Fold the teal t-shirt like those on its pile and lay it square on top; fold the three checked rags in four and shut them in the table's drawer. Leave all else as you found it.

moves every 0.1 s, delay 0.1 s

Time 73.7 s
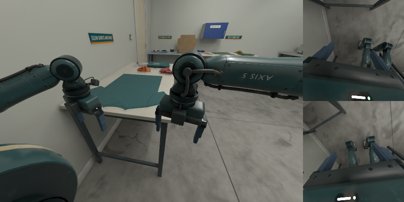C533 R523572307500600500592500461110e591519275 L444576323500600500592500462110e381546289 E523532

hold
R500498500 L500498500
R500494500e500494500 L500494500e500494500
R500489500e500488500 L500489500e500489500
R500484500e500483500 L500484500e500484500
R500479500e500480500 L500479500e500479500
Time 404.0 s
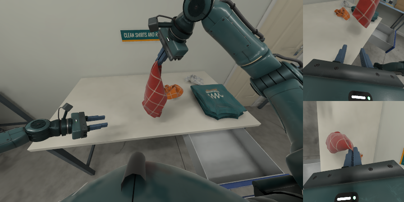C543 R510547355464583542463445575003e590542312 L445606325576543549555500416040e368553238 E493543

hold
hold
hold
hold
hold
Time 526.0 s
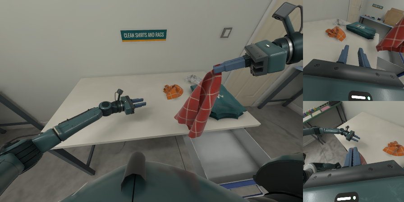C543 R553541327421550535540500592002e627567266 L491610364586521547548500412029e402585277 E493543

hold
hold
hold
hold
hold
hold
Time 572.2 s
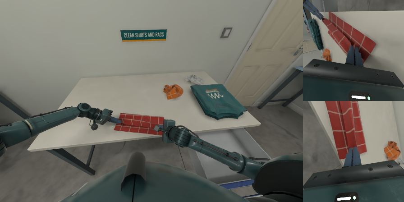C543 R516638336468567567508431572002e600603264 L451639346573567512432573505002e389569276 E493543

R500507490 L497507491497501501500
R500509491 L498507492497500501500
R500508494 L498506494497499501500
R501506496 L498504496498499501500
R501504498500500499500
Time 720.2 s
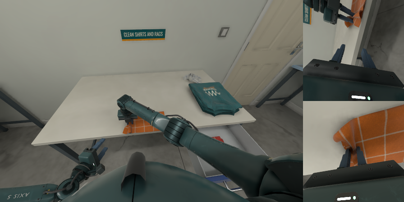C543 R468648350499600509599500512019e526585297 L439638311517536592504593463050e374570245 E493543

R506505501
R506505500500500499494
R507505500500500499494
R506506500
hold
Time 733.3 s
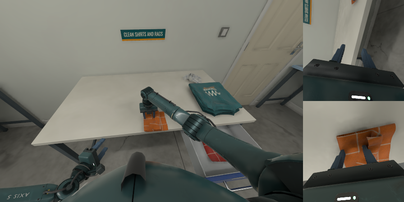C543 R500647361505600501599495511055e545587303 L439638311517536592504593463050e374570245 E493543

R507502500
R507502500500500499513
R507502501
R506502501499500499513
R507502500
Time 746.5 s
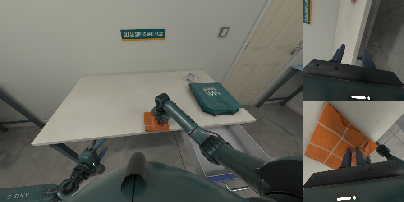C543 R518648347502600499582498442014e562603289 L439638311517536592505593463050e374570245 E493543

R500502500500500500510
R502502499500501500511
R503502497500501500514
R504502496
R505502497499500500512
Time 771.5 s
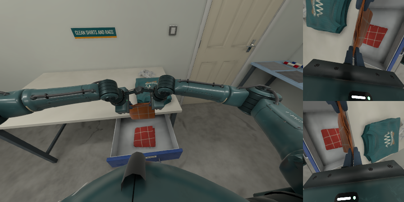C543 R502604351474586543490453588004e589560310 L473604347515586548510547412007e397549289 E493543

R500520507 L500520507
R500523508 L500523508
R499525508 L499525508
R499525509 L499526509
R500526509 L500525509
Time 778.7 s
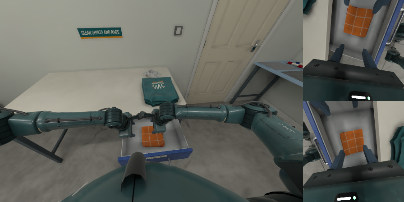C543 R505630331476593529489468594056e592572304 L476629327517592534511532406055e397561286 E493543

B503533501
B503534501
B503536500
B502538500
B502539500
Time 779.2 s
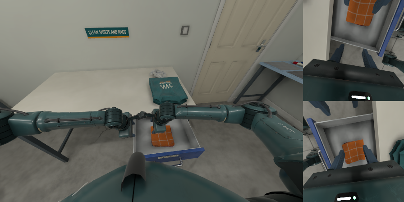C543 R505630331476593529489468594056e592572304 L476629327517592534511532406055e397561286 E493543

B503539500
B503539500
B503540500
B503541500
B503541500
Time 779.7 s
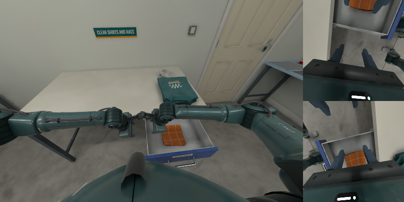C543 R505630331476593529489468594056e592572304 L476629327517592534511532406055e397561286 E493543

B503540501
B503539501
B503538500
B503537500
B502536500
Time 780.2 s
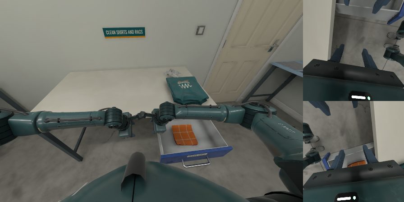C543 R505630331476593529489468594056e592572304 L476629327517592534511532406055e397561286 E493543

B502535500
B502533500
B503531500
B502528500
B502526500
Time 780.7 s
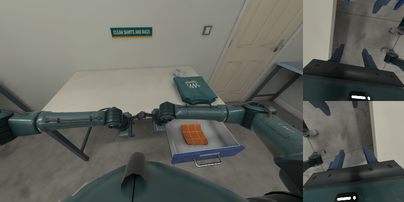C543 R505630331476593529489468594056e592572304 L476629327517592534511532406055e397561286 E493543

B502524500
B502522500
B501519500
B501516500
B501513500
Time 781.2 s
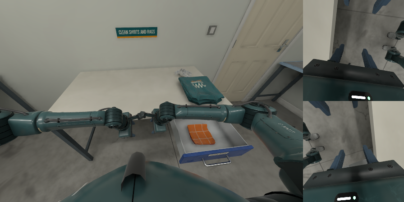C543 R505630331476593529489468594056e591572304 L476629327517592534511532406055e397561286 E493543

B501510501
B500506501
B500503500
B502501500
B508500503
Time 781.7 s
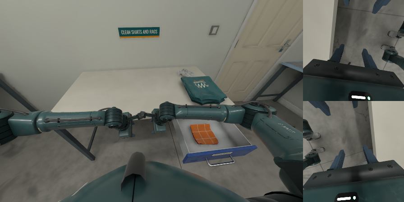C543 R505630331476593529489468594056e592572304 L476629327517592534511532406055e398561286 E493543

B518499507
B529498511
B539497515
B548497519
B555496521
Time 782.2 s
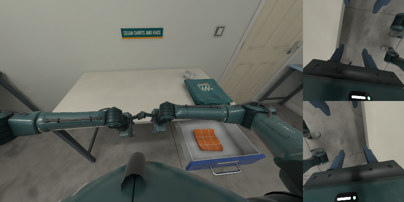C543 R505629331476593529489467594056e592572304 L476629328517592534511533406055e397561287 E493543

B560496523
B564496525
B568496527
B569496527
B569496527
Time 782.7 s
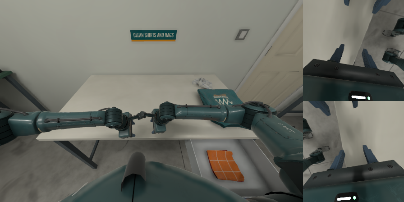C543 R505629331476593529489468594056e592572304 L476629327517592534511533406055e397561287 E493543

B567496526
B564496525
B558496523
B552497520
B544497517
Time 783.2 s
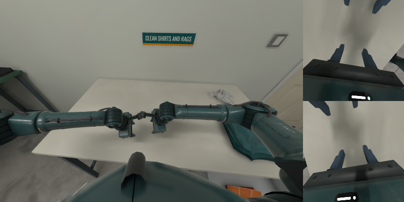C544 R505630331476593529489468594056e592572304 L476630327517592534511532406055e397561286 E493543

B536498514
B526498511
B516499507
hold
hold
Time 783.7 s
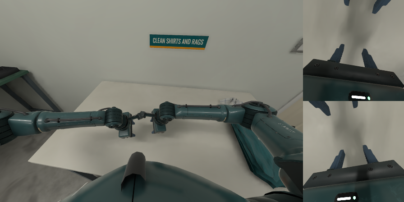C544 R505630331476593529489468594056e592572304 L476630327517593534511532406055e397561286 E493543

B500500500
E490497
E467490
E441482
E427478
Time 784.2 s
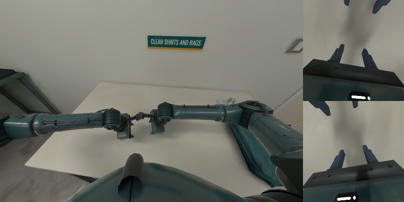C543 R501630331475593528485468593056e589573307 L472630326516592535515532407055e395562282 E491542

E436481
hold
hold
hold
hold
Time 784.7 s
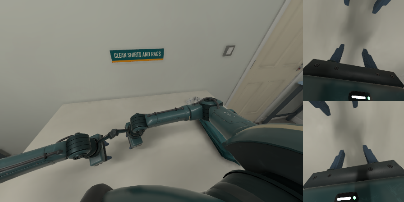C538 R473632326468593520460468586056e564574328 L447631314506592538540532414055e385563250 E475537

hold
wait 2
R507497507501499498496 L499498500500500500497
R514494516502498497489 L498496500500499501494
R522491524504497495500 L496494500500498501500
R528490530505497494490 L495493500500498501495
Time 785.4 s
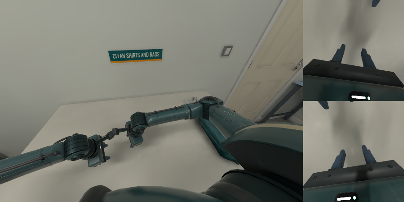C538 R474630329470593521457467584047e565573329 L445631313505592538541533415049e384563249 E474537

R533488535506496493500 L494492499500498501500
R536487538506496492491 L494492499500497502495
R537488538506496491500 L494492499499497502500
R538489538506496491492 L494492499499497502495
R538489538506496492500 L494492499
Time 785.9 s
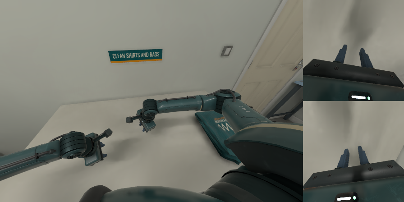C538 R492624347481594528447466577028e577564328 L442627313501593538544533417039e383561248 E474537

R538490537506496492491e520484495 L494492499500498501495
R538491537506495491500 L493493499500497502500
R538493537506495491495 L493493499500497502494
R539494537506496492500 L494493499500497502500
R539495537507496492495 L494493499500497501496
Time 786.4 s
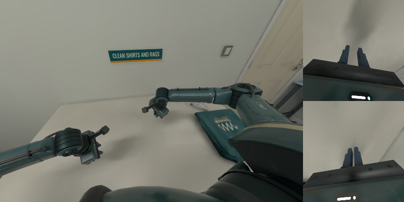C538 R513619367493593537435467569003e588556325 L439622312496593537547535419023e382558247 E474537

R540497536506496491500 L494493499500497500500
R540498535504495491500 L493493500500497499497
R540498535503495491500 L494494500501497498500
R540498534502494491500e506493497 L494494499501497497496
R541499534502494491500 L494494498501497496500
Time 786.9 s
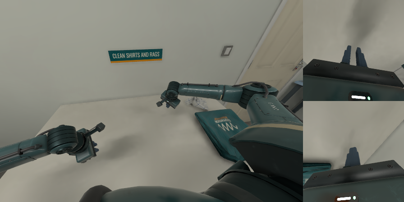C538 R534617386504590544425473560000e594554322 L436619312495593538552535422016e381556245 E474537

R541499534502495491500 L495494499502497496497
R541499533502495490500 L495494499502497496500
R542498533502494490500 L494494499501497496500
R542498533502494490500 L494494499501497496500
R542499533502495491500 L495494499501497496491
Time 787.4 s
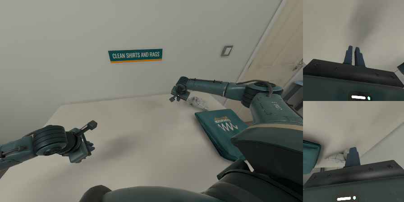C538 R556617403514587547415486551000e595553321 L432615311499592540559533426009e378556239 E474537

R540500531502495491500 L494495499501497496500
R536499528502495492500 L495496499501497497500
R529499522502496494500e494499504 L496497499501498497500
R521500516501497495500 L497498500501499498500
R511499508 L498499500
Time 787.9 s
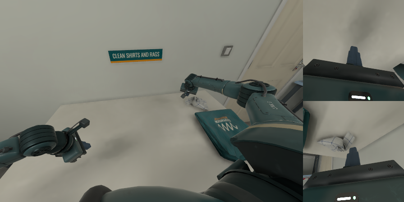C538 R575616417522583551410497544000e592553323 L430613311502591541564530430000e376555235 E474537

R503500502
R500500500501500500500
hold
hold
R500501500
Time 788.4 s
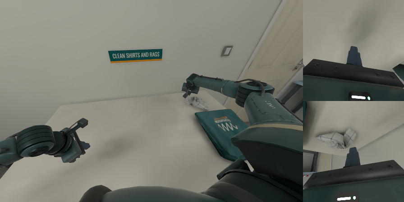C538 R580616420524582552409500541000e592553323 L429613311503591542565530430000e375555234 E474537

R500505500e499504500 L500505500e499502501
R500513500e499512500 L500513500e499510501
R500521500e499520500 L500521500e500520500
R500525500e499522500 L500524500e500522499
R500522500e499520501 L500523500e500521500
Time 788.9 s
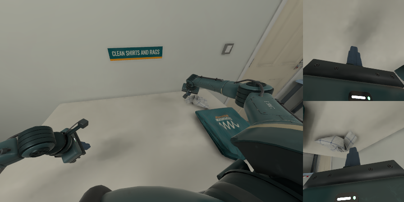C538 R580618420524582552409500542000e591553324 L429614310503591542565530430000e375554234 E474537

R500521500e500520500 L500522500e500521500
R500520500e500521500 L500520500e500520500
R500517500e500519500 L500517500e500518500
R500511500e501515500 L500511500e499514500
hold
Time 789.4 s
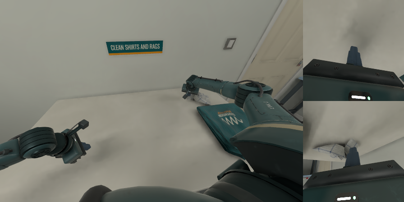C538 R579618420524582552409500542000e591553324 L429614311503591542565530430000e376555234 E474537

hold
hold
hold
hold
R502501503501502501500
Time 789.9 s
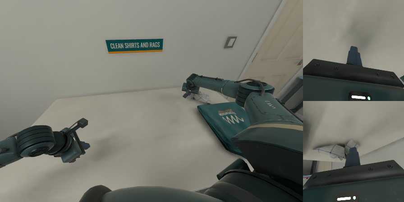C538 R580616420524582552409500542000e592553323 L429613311503591542565530430000e375554234 E474537

R504501506502504503500
R506503509503506505500 L500500500
R507505511503508506500
R508508512504510507500
R508510512505510508500
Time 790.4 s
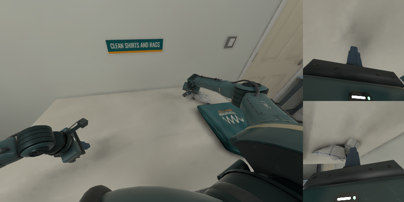C538 R582618425523581553414491551000e589555325 L429613311503591542565530430000e375554234 E474537

R507512512505510508500
R507513512505510507500
R506516511505508505500
R506516509504506504500
R505514507503505503500
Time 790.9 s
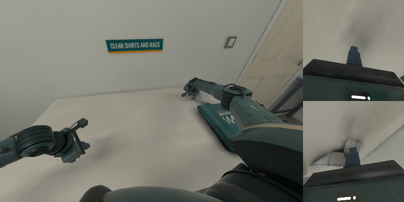C538 R586625431523579557426476563000e582560327 L429613311503591542565530430000e375554234 E474537

R503512505503504502500
R501507503
hold
hold
hold
hold
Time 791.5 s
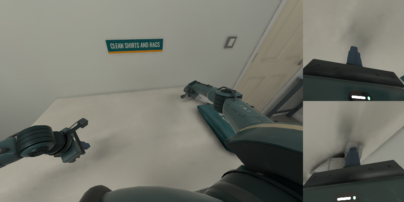C538 R587629432523578558429472565000e576564329 L429613311503591542565530430000e375554234 E474537

hold
R500501500
R500502500
R500503500
R500502500
R500502500
R500502500
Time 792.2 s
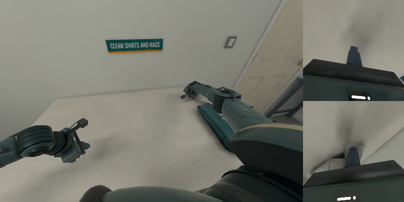C538 R587630432523578558429472565000e576564329 L429613311503591542565530430000e375554234 E474537

R500502500
R498502500
R494503500
R488503500499499500500
R482502499499498500500
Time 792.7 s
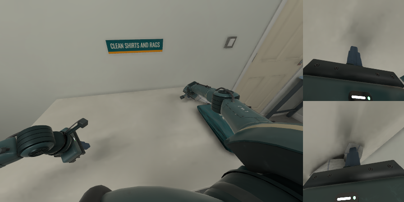C538 R586631433523578559429472565000e575565329 L429613311503591542565530430000e375554234 E474537

R474502499499497500500
R468502499498497500500
R463502498498496500500
R460502497498496501500
R460502496498496501500
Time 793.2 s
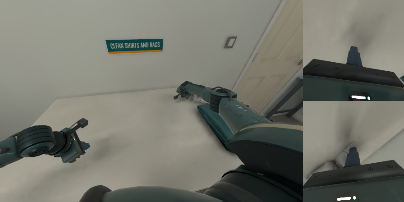C538 R571631432520579558426474561000e573564330 L429613311503591542565530430000e375554234 E474537

R459502496498496500500
R459502494498496500500
R459502492498496500500
R459502490498494500500
R460502489497492500500
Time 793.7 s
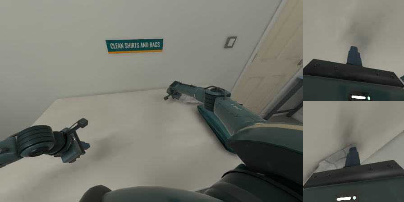C538 R552631430516581557422475557000e567564331 L429613311503591542565530430000e375554234 E474537

R461502487496490500500
R461502484496489499500
R462502482497489499500
R463503480497490499500
R466503477496490499500
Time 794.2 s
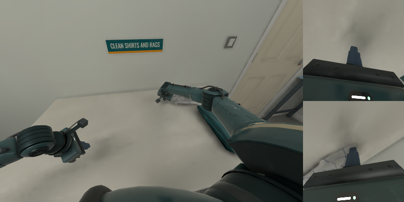C538 R530631422507584555412479543000e565564332 L429613311503591542565530430000e375554234 E474537

R467503475496489499500
R470503473496489499500
R472503470496489499500
R475503468496489498500
R477503466496488498500
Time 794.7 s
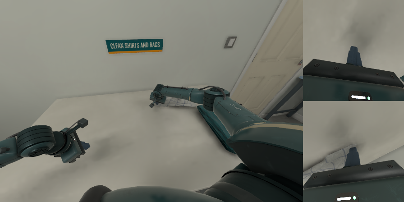C538 R514631408499587550405483527000e567564331 L429613311503591542565530430000e375554234 E474537

R480503464495488498500
R483503462495488498500
R485503461496488498500
R488503460496488498500
R491503459496489498500
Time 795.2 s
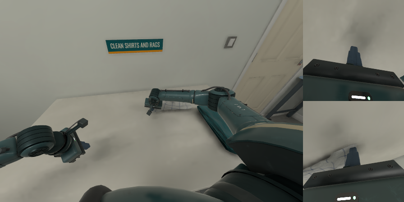C538 R505632391493590544401488509000e571563331 L429613311503591542565530430000e375554234 E474537

R494503459496490498500
R496503459495491498500
R498503459495492498500
R500503460495492499500
R502503461495493499500
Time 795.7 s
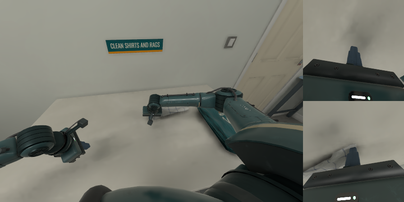C538 R501632368488593535401491491000e577563329 L429613311503591542565530430000e375554234 E474537

R503503465496494498500
R502503471496495498500
R502503478497496499500
R502503484498497499500
R502503490
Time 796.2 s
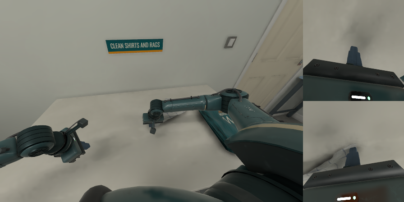C538 R502632354487595529402492482000e581563327 L429613311503591542565530430000e375554234 E474537

hold
R501503498499500500500
hold
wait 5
B497502495
B487507482
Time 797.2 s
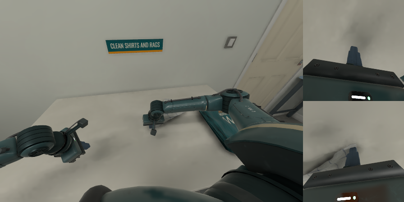C538 R502632352487595528402492481000e581563327 L429613311503591542565530430000e375554234 E474537

R501502499 B474515464
B463523448
B457527439
B456527439
B461523446
